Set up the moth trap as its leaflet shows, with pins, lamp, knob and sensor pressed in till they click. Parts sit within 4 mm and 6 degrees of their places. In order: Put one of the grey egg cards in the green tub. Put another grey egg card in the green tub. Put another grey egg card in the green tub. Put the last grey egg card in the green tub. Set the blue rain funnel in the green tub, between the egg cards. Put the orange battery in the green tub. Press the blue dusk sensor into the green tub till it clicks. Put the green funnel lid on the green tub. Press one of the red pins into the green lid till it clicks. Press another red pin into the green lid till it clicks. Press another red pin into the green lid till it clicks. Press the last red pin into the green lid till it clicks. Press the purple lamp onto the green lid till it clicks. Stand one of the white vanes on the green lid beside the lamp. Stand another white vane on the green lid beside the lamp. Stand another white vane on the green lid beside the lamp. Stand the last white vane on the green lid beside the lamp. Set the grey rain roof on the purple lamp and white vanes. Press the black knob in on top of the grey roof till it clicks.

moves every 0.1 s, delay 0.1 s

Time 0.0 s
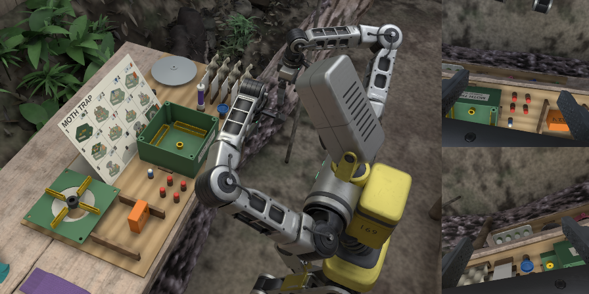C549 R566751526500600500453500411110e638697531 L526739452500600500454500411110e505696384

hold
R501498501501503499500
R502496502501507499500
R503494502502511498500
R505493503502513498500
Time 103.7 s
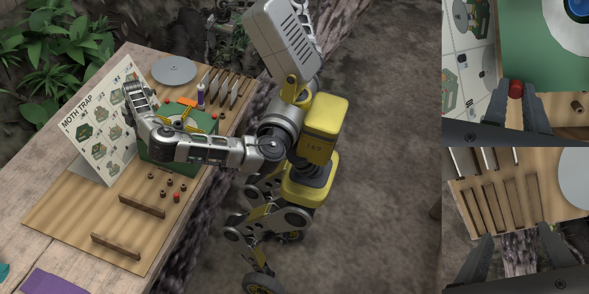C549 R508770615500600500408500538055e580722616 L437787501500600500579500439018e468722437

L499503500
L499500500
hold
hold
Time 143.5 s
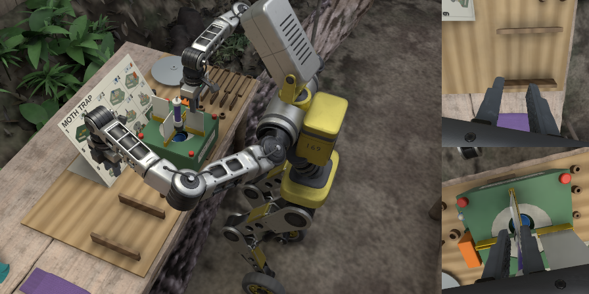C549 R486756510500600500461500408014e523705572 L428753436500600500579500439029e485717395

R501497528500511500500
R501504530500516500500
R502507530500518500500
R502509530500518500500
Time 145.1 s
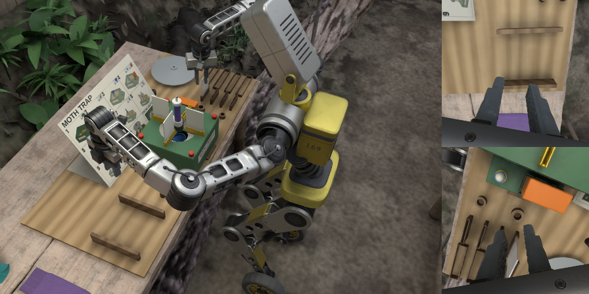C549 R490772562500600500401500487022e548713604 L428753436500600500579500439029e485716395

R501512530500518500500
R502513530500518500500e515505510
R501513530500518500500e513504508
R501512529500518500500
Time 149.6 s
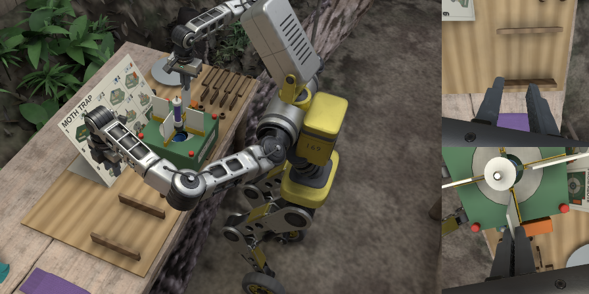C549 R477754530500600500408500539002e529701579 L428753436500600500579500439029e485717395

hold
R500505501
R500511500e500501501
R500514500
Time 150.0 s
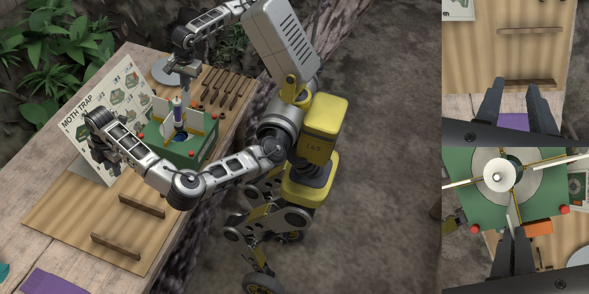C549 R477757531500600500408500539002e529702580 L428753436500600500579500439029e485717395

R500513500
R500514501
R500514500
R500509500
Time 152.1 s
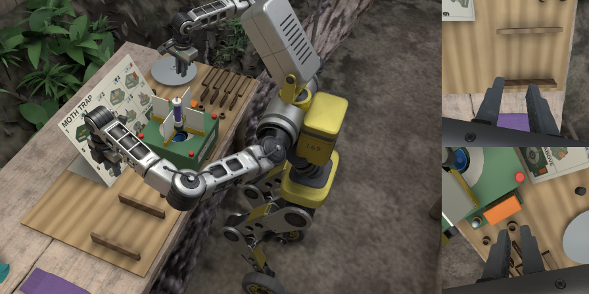C549 R470760560492600501427493568023e539706594 L428753436500600500579500439029e485717395

R489526544499518505500
R488527544498518505509
R488528543498518505500
R488528544498518505506
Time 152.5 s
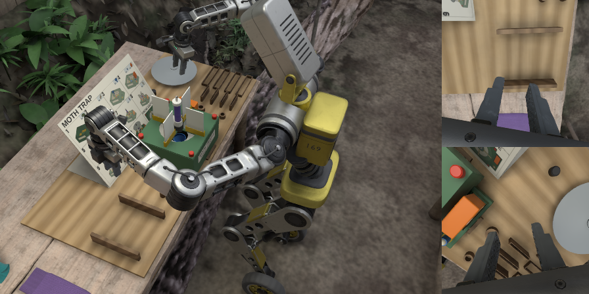C549 R465772579485599502449491586040e543713600 L428753436500600500579500439029e485717395

R488529544498518505500
R488529544497518505500
R489529543497518505500
R489528544497518505500
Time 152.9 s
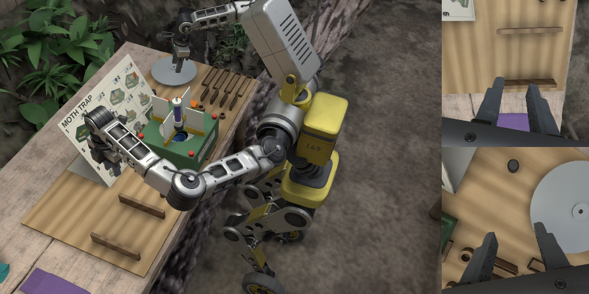C549 R461784598479598503475492597046e544722604 L428753436500600500579500439029e485717395

R488528544496518505500
R488528543496517505500
R488528543496517505500
R489525538496514505500
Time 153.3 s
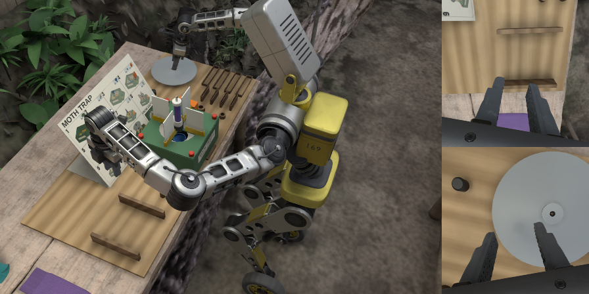C549 R457797618473596504502497600046e541732603 L428753436500600500579500439029e485717395

R491520530498508503500
R494513519
R497505507
R499500501500500501500
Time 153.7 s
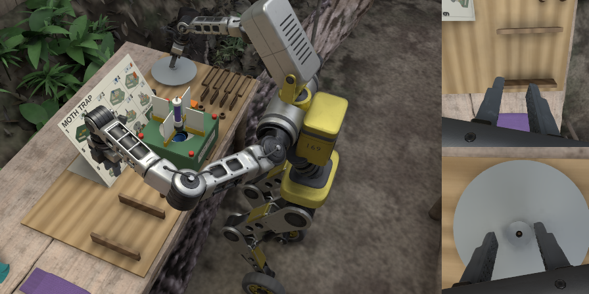C549 R454805629470595504513500599046e536739599 L428753436500600500579500439029e485717395

hold
hold
R499509500
R500517499
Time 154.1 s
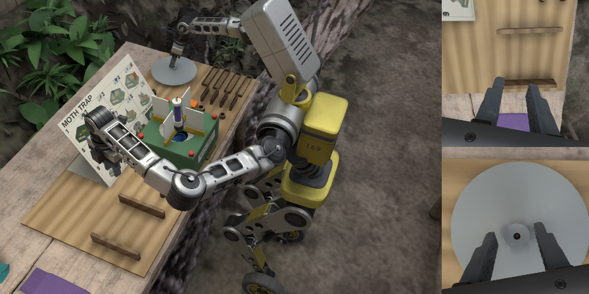C549 R454805629469595504513500599046e536740599 L428753436500600500579500439029e485717395

R500514499
hold
hold
R500500499500500500460
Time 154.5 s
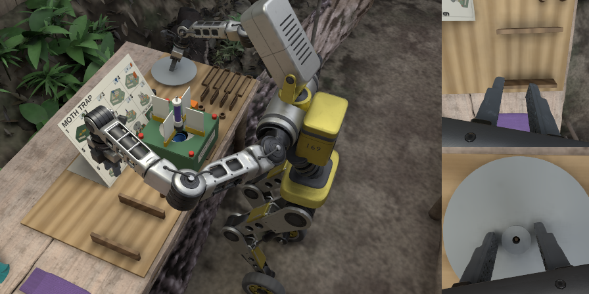C549 R454809629469595504513500599046e535742599 L428753436500600500579500439029e485717395

R500501500500500500460
R500500500500500500461
hold
R500498500
R500486499
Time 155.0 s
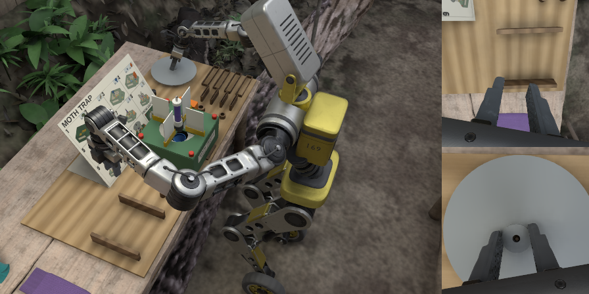C549 R454809629469595504513500599033e536741599 L428753436500600500579500439029e485717395

R500470497
R501458491
R503453483e512465509
R504454475e513464507
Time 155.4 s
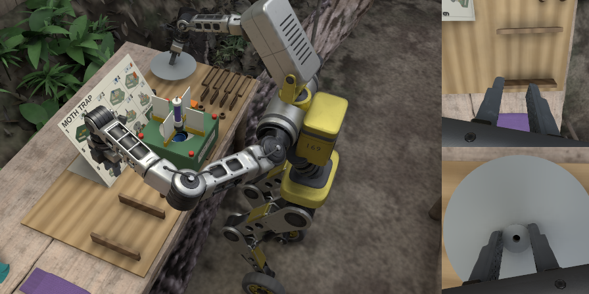C549 R454796626469595504513500599032e540730603 L428753436500600500579500439029e485717395

R506457469e513470506
R506461464
R506464461
R506467459
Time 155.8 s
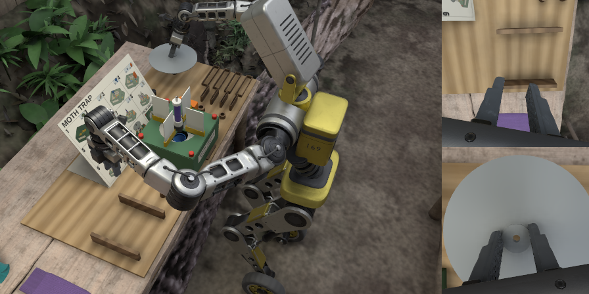C549 R456777612469595504513500599032e545718604 L428753436500600500579500439029e485716395

R507468457
R507470456
R507472455
R507473455
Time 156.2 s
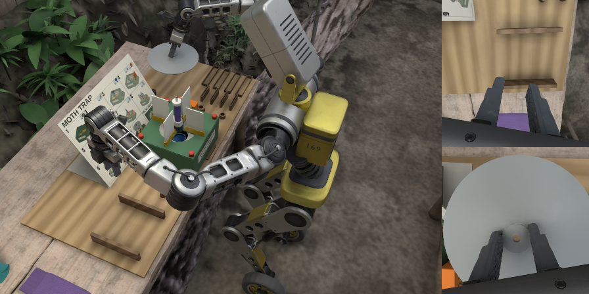C549 R458764593469595504513500599032e547709602 L428753436500600500579500439029e485716395

R507474454
R507475453
R507476453
R507477453e493479480
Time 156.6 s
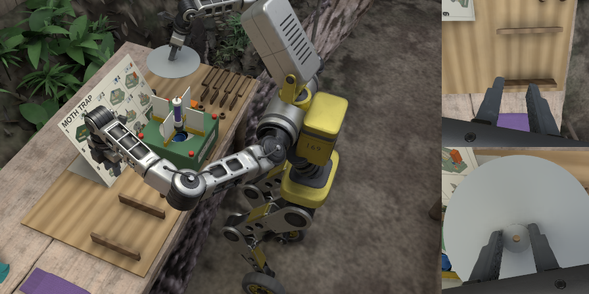C549 R461753573469595504513500599032e545702596 L428753436500600500579500439029e485716395

R508478453
R508478452
R508479451
R507481451
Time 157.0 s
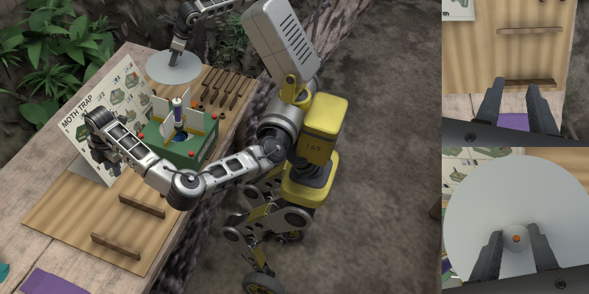C549 R464743552469595504513500599032e541694586 L428753436500600500579500439029e485717395

R508483450
R508487450
R508491450
R507500454
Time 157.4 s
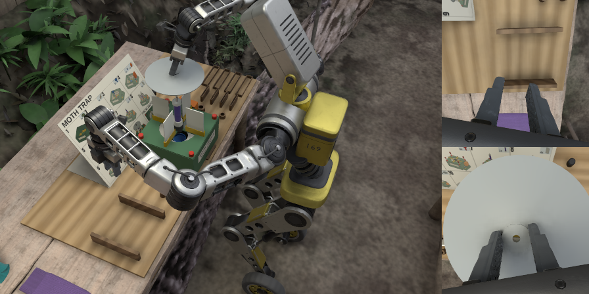C549 R466737530469595504513500599032e536688574 L428753436500600500579500439029e485717395

R506509461
R504517475
R502521487e495502492
R501514495
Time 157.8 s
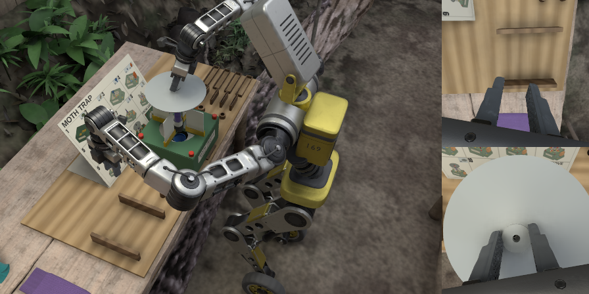C549 R468742515469595504513500599032e533688567 L428753436500600500579500439029e485717395

hold
hold
hold
R500505501500500499500
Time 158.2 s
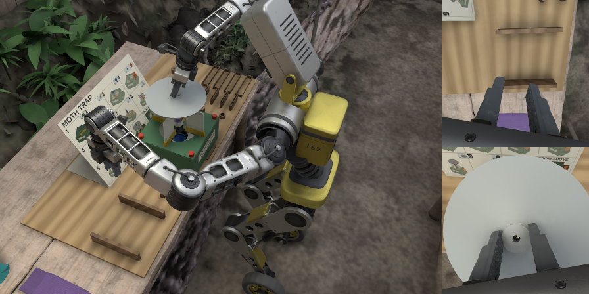C549 R468744515469595504513500599032e533688567 L428753436500600500579500439029e485717395

R501511502
R501513502
R500512501
R500513500
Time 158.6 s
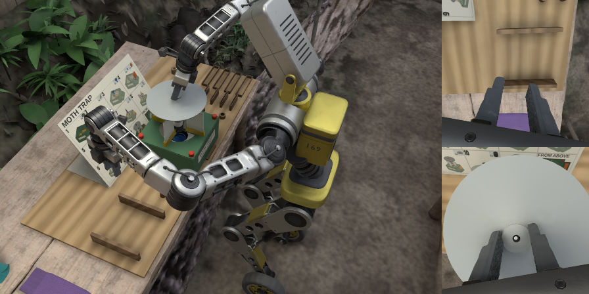C549 R468749515470595504513500599032e532690568 L428753436500600500579500439029e485717395

R500513500
R500508500
hold
hold
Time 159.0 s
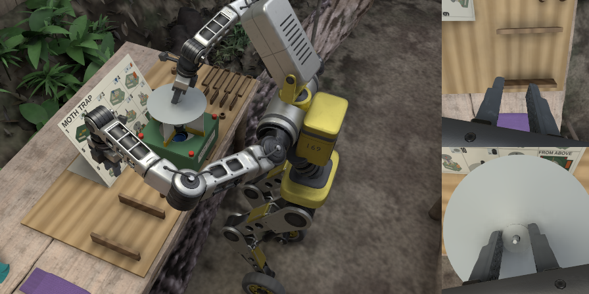C549 R468752515470595504513500599032e531691568 L428753436500600500579500439029e485717395

R500500500
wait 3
R500500500500500500514
hold
hold
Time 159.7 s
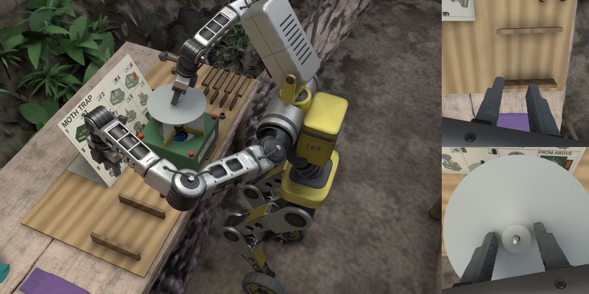C549 R468752515470595504513500599046e531691568 L428753436500600500579500439029e485717395

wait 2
R499490502
R497479506
R492477517500500501500
R486485530
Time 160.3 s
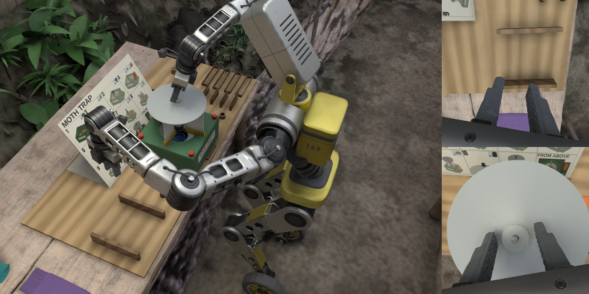C549 R468746517470595504513500599046e533690570 L428753436500600500579500439029e485717395

R481497541500500501500
R478509546500500502500
R478517547500500503500
R478521547
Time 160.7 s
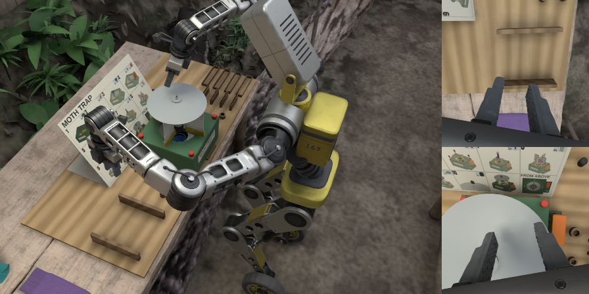C549 R460746535467594504513500599046e534695580 L428753436500600500579500439029e485717395

R479523546501500502500
R479525545501500502500
R479526544500500502500
R480528543500500502497
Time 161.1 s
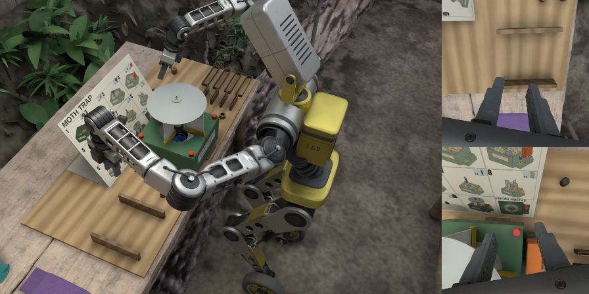C549 R451757556465594504513500599046e534704588 L428753436500600500579500439029e485717395

R480530542501501503500
R481533540e497520508
R482536538500500502500
R483538536500500502500
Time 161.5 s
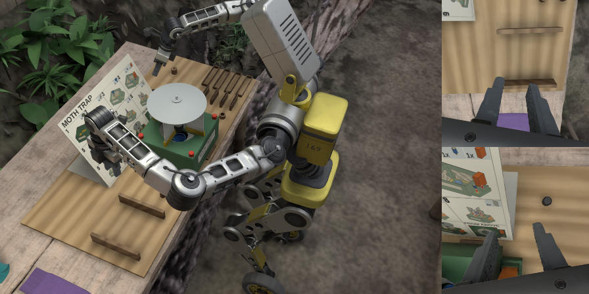C549 R443771574462592505514500599043e533714592 L428753436500600500579500439029e485716395

R485542532500500502500
R487544528501500502500
R489548522
R492550516
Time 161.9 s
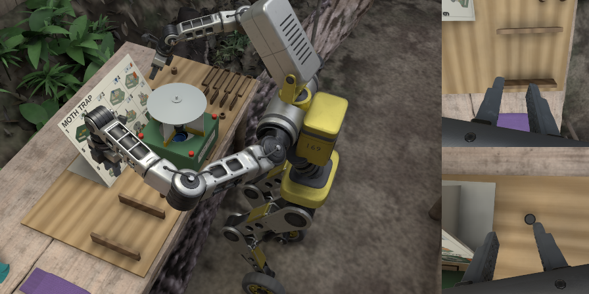C549 R437789588460592506513500599043e529727592 L428753436500600500579500439029e485717395

R495544509
R497533505
R499519501
hold
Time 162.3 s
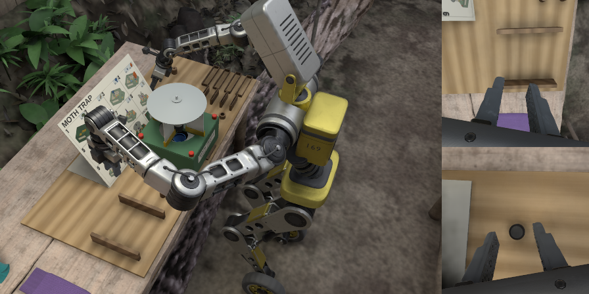C549 R436807592460592506513500599043e527736590 L428753436500600500579500439029e485717395

hold
hold
R500509500
R500519499
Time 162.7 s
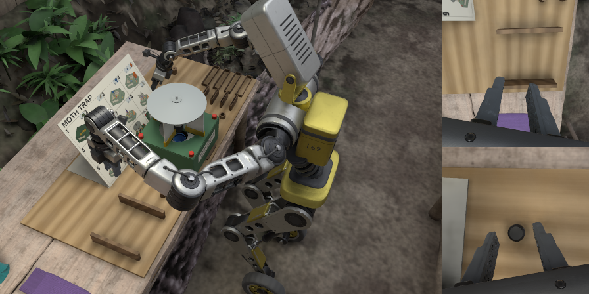C549 R436808592460591506514500599043e527737590 L428753436500600500579500439029e485717395

R500522499
R500518500
R500510500
R500503500
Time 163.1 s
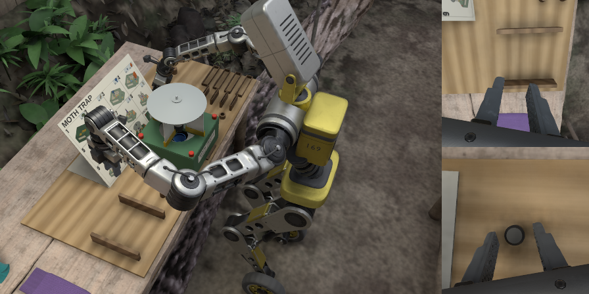C549 R436816591460591506513500599043e526742588 L428753436500600500579500439029e485717395

hold
R500500500500500500460
R500500500500500500460
R500500500500500500474
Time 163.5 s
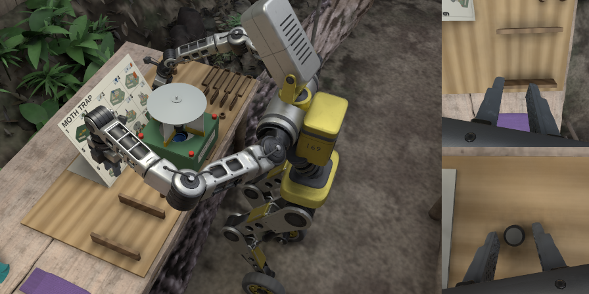C549 R436816592460591506513500599023e526742588 L428753436500600500579500439029e485717395

hold
R500498500
R500486499
R501471499
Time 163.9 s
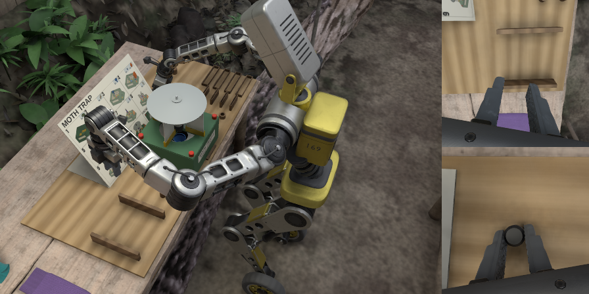C549 R436816591460591506513500599023e526740589 L428753436500600500579500439029e485717395

R502458497
R503451493e507468507
R505449489e507466505
R507451486e507468503
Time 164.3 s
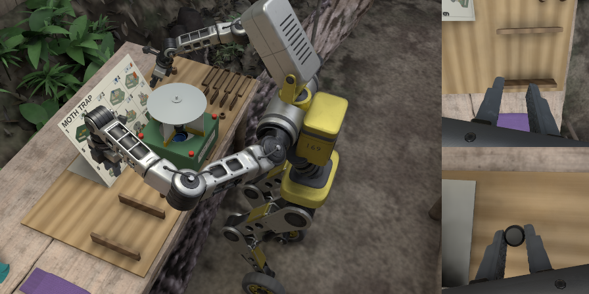C549 R437797589459591506513500599023e529727592 L428753436500600500579500439029e485717395

R509454482
R511455477
R513458473
R515461470
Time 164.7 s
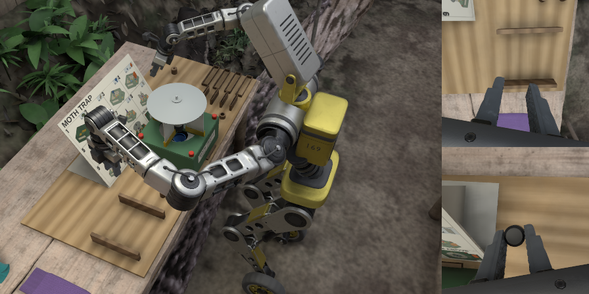C549 R441776580459591506513499599023e533715593 L428753436500600500579500439029e485717395

R516465466
R517468463
R519472461
R520474460
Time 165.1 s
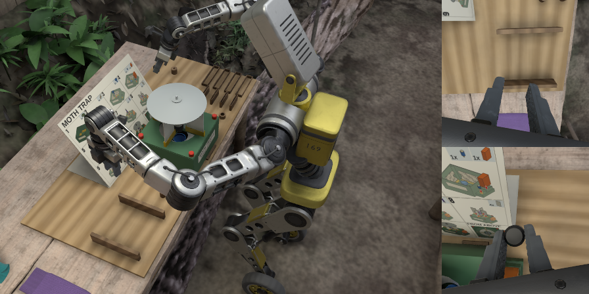C549 R447761565460591506514499599023e536704590 L428753436500600500579500439029e485717395

R520477458
R520479457e502479485
R521481456e502479483
R521481456e502481481
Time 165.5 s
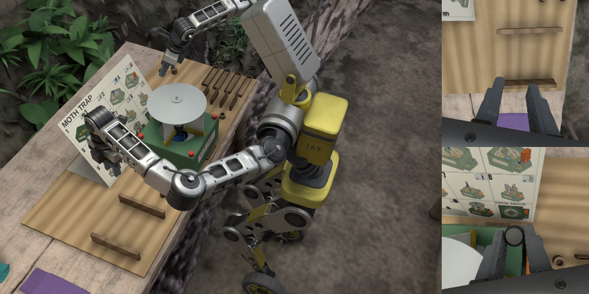C549 R456751546460591506514499599023e537695584 L428753436500600500579500439029e485716395

R521483456e501483480
R521484456
R521487458
R519491461499500500500
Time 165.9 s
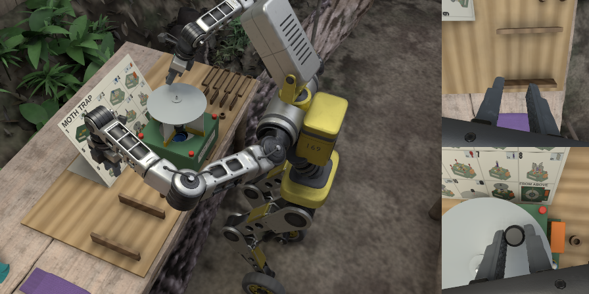C549 R464744527460591506514499599023e537688574 L428753436500600500579500439029e485717395

R514499470
R509506480
R505506490
hold
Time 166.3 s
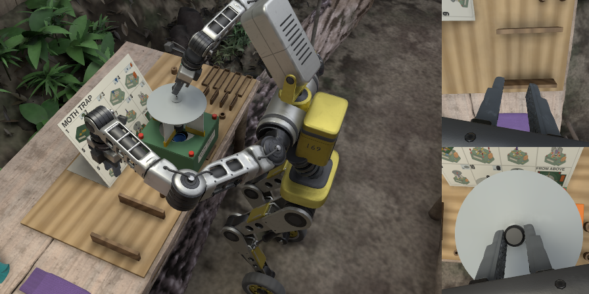C549 R470744515460591506514500599023e535686569 L428753436500600500579500439029e485717395

hold
hold
R499506501
R499511501
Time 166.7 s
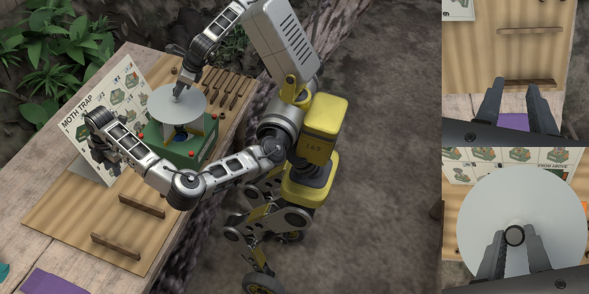C549 R470745515460591505514500599023e535687569 L428753436500600500579500439029e485717395

R499513501
R500513500
R500514500
R500514500
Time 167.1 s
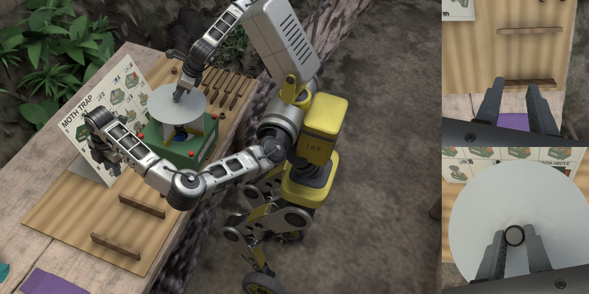C549 R470750515459591505514500599023e534688569 L428753436500600500579500439029e485717395

R500512501
hold
R500505501
R500500501
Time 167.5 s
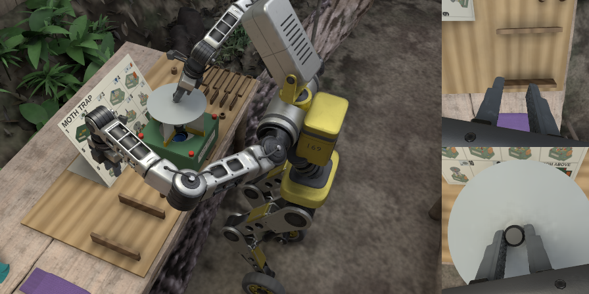C549 R470750515458591505514500599023e534688570 L429753436500600500579500439029e485717395

R500498501
hold
hold
hold
hold
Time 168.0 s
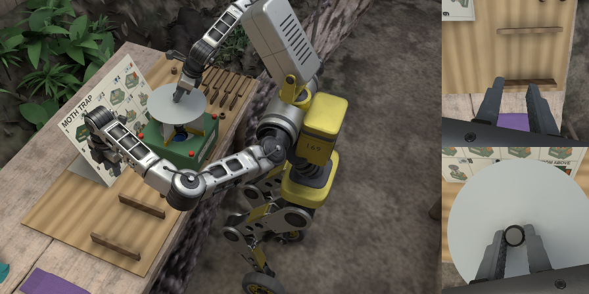C549 R470750515460591505514500599023e534688570 L428753436500600500579500439029e485717395

R500500500
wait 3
R500500500500500500511
hold
hold
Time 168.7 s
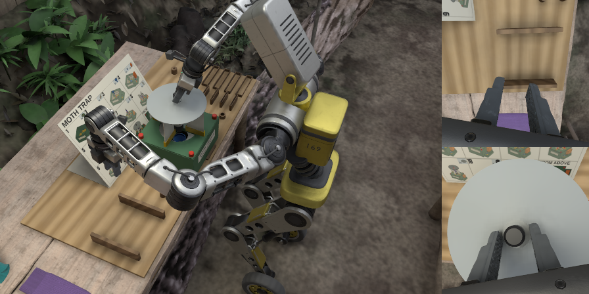C549 R470750515460591505514500599034e534688570 L428753436500600500579500439029e485717395

hold
R500495500
R500481500
R504475506500500499500
R513484521500500497500
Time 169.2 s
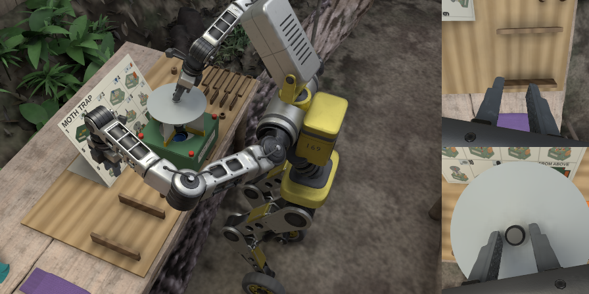C549 R470745515460591505514500599034e536687570 L428753436500600500579500439029e485717395

R521496535499500495500
R526504543499500492500
R527508544499500490508
R527509544499500490500
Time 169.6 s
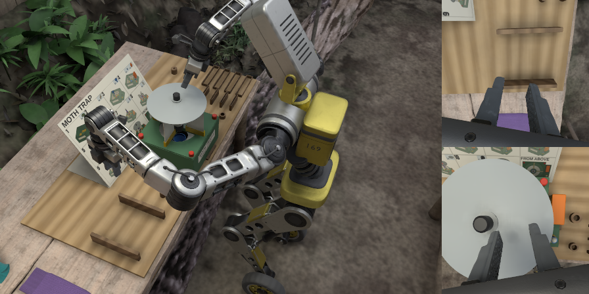C549 R480744530468595504513501599036e545689585 L428753436500600500579500439029e485717395

R528510544500500490507e525511532
R528510544500500490500e526511529
R528509544499500490500e526514528
R528509544499500490500e526516526
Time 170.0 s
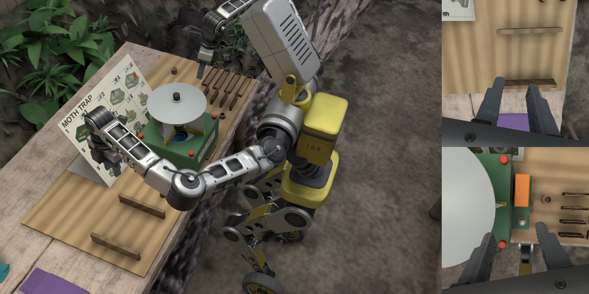C549 R492748549482598502513500599049e557695599 L428753436500600500579500439029e485717395

R528510544500500489500e526516523
R527509543500500490500e525516520
R524508540500500491500e524516518
R519507532500500494500e521513513
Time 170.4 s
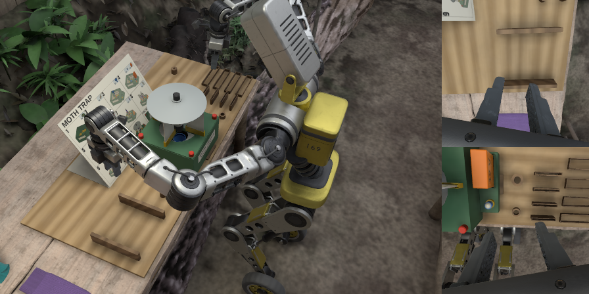C549 R505751568496600500513500599049e569702608 L428753436500600500579500439029e485717395

R513505521
R506502509
hold
hold
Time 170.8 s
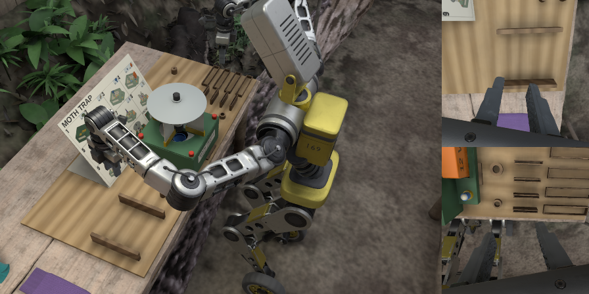C549 R510753575500600500513500599049e573705610 L428753436500600500579500439029e485717396

hold
hold
hold
hold
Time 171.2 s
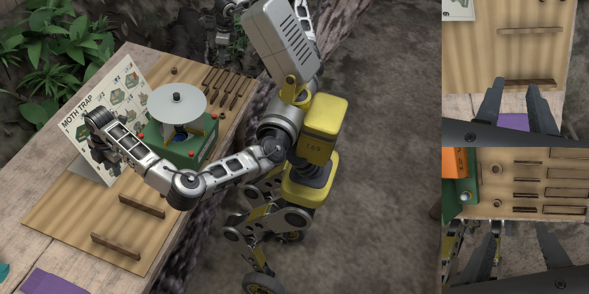C549 R510753575500600500513500599049e573704610 L428753436500600500579500439029e485717396

hold
hold
hold
hold
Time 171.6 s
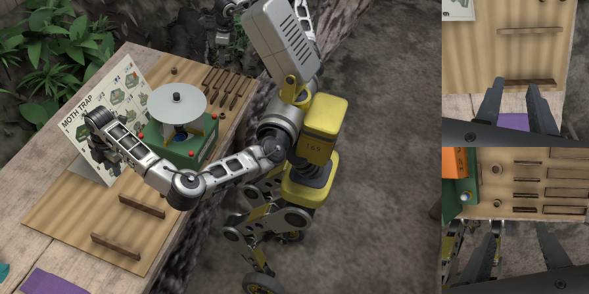C549 R510753575500600500513500599049e573704610 L428753436500600500579500439029e485717396

done
